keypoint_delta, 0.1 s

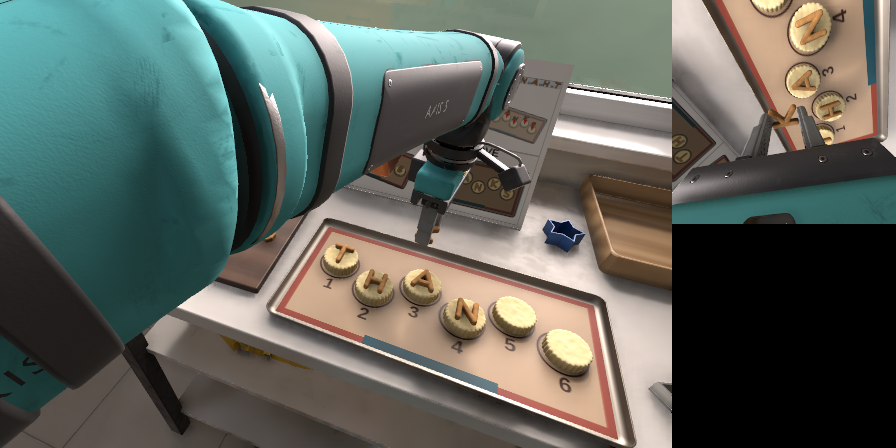R 156 355 412, -1 100 1, -52 0 -86, 37. Camera 448, 3 65 76, 100 -4 0

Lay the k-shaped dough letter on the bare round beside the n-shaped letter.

R559502455497500497509500501
